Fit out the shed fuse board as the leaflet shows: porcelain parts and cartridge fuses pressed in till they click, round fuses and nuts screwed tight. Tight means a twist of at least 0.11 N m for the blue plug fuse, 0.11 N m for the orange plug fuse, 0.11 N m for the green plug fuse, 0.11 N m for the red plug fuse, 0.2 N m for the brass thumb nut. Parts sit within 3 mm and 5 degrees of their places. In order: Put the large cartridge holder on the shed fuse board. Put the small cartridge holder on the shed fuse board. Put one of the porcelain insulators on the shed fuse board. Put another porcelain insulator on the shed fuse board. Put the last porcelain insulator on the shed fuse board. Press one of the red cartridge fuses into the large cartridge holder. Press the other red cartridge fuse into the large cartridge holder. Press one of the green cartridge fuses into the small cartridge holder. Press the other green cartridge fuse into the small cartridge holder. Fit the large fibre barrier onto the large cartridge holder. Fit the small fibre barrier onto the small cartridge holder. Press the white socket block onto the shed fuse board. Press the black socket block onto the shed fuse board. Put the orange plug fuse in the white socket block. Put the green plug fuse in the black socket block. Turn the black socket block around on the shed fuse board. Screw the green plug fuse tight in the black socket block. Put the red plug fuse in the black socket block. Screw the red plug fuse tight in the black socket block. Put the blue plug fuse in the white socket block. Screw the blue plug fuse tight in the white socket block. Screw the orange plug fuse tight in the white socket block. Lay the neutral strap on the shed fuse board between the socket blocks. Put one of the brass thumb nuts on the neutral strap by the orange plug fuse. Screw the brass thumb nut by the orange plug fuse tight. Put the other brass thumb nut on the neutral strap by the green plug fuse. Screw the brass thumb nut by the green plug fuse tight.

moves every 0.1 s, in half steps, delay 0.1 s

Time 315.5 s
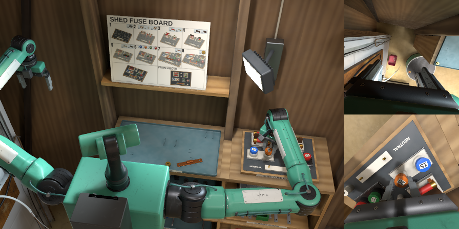C544 R606833533499600500420499561033e614792441 L350764566501600500599499486110e309745491

R501498493500616500500
R501498493500616500500
R499498493500616500500e501496499
R499498493500616500500
R499498493500616500500
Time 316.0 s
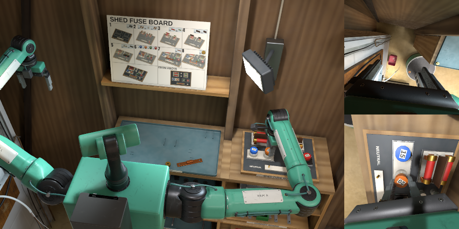C544 R607833532499600501504499600033e614791439 L350764566501600500599499486110e309745491

R496498493500616500500
R496498493500616500500
R494498494500608500500
R496498496500570500500
hold
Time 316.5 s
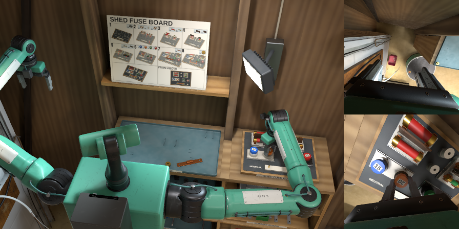C544 R606833531499600501588500548033e614791438 L350764566501600500599500486110e309745491

hold
hold
R496498501500500500510
R496498504500492500509
R496498504500450500500
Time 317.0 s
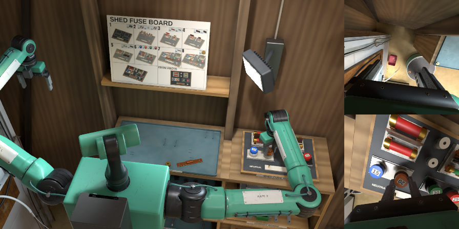C544 R606833531499600501593501537043e614792439 L350764566501600500599500486110e309745491

R499498501500404500500e501494507
R499498499500382500500
R500496497501378499500
R500498497500378500500
R500500500500378500500
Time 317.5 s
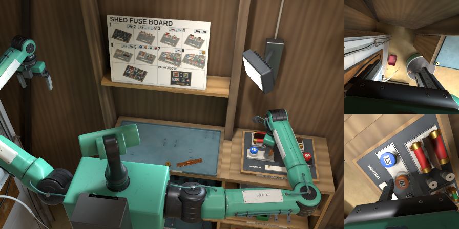C544 R605833532499600501540500592042e614791439 L350764566501600500599499486110e309745491

R499500499500378500500
R499498499500378500500
R500496497500378500500
R499498499501378501500
R499498499501376501500
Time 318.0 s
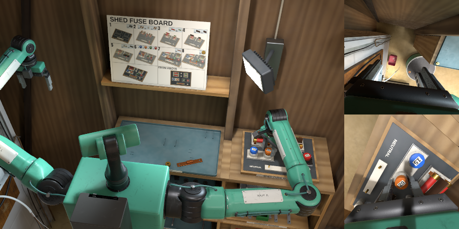C544 R605833532499600500436499577042e614791440 L350764566501600500599499486110e309745491

R499498499500376500500
R500498497501378499500
R500498497500378500500e501496499
R500498497500378500500
R500498500500378500500
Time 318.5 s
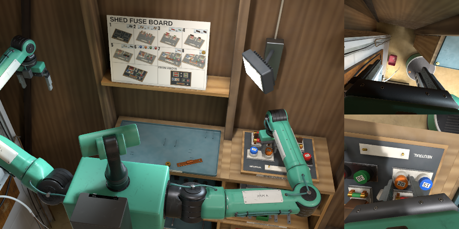C544 R606833532499600500403500477042e614791439 L350764566501600500599499486110e309745491

R499500499500378500500
R499498499501378501500
R499498499501378501500
R500498497500378500500
R499498499500378500500
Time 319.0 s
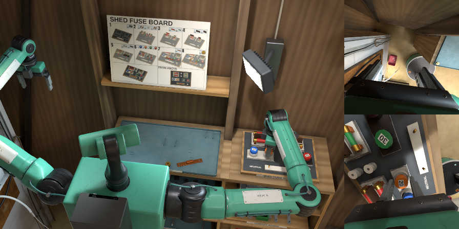C544 R605833532499600501477501403042e614791439 L350764566501600500599499486110e309745491

R499498499500378500500e501494507
R500498500500376500500
R501496499500378500500
R500498497500378500500
R499498499500386500500
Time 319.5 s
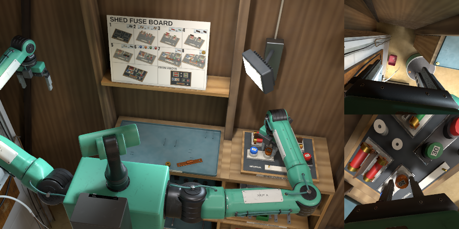C544 R606833532499600500577501436042e614791440 L350764566501600500599499486110e309745491

R499498499500426500500
hold
hold
R500500497501500499500
hold
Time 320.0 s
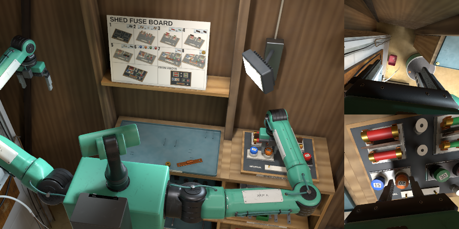C544 R605833532499600500599501486042e614791440 L350764566501600500599499486110e309745491

R500498497500500500500
R499496499500500500460
R499498499500500500460
R499498499500500500462
hold
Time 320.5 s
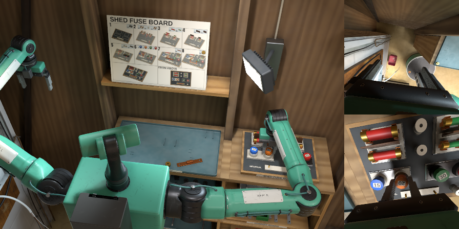C544 R606833532499600501599501486033e614791439 L350764566501600500599499486110e309745491

R499498499500508500500
R497498500500550500500
R497500500500594500500
R497500500500616500500
R499500501500622500500
